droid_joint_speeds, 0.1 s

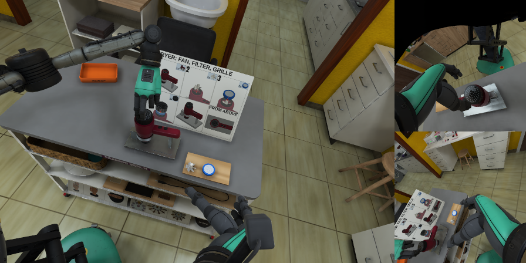R joints 59 61 -29 125 -107 77 -66, 483 -147 380, 25 83 -50, 78 -48 -39, 96, tips 15 -12 123, 21 106 124, 4 106 125, -13 107 122, -28 104 102. L joints 80 39 -57 59 106 -115 -97, 509 257 229, 0 0 -100, 57 82 0, 71, tips 15 -4 125, 24 -90 125, 7 -90 125, -10 -40 66, -21 -39 60. Torso joints 325. Base. Camera 322 -208 760, 44 44 -79, 83 -53 16

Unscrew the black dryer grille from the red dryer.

[0.01, 0.00, 0.01, 0.00, 0.01, 0.01, 0.00, 0.00, 0.000, 0.000, 0.000, 0.000, 0.000, 0.000, 0.000, 0.000, 0.000, 0.000, 0.000, 0.000, 0.000, 0.000, 0.000, -0.10, 0.04, -0.18, -0.05, 0.01, 0.19, -0.21, 0.31, 0.000, 0.069, 0.000, 0.000, -0.029, 0.000, 0.010, -0.029, 0.000, 0.000, 0.000, 0.010, 0.000, 0.000, 0.010, -0.005, 0.000, 0.000, 0.00]
